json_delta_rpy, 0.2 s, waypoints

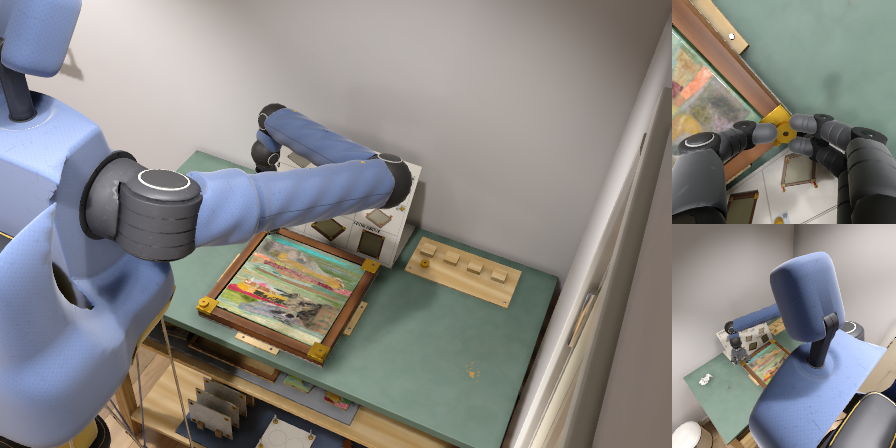R 707 -81 45, 0 0 -100, 70 72 0, 13, tips 0 -19 159, 15 15 159, -15 16 160. Base. Camera -646 -861 1571, 66 28 -70, 43 -90 5

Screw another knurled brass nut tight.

{"arm": {"position": {"x": 1.8, "y": 0.9, "z": 0.0}, "rotation": {"roll": 0.0, "pitch": 0.1, "yaw": -25.5}, "grip": 0.00, "thumb": {"thumb_x": 0.0, "thumb_y": 5.9, "thumb_z": -4.1}, "index": {"index_x": 0.0, "index_y": -3.6, "index_z": -1.9}, "middle": {"middle_x": 0.0, "middle_y": -6.2, "middle_z": -3.1}}}
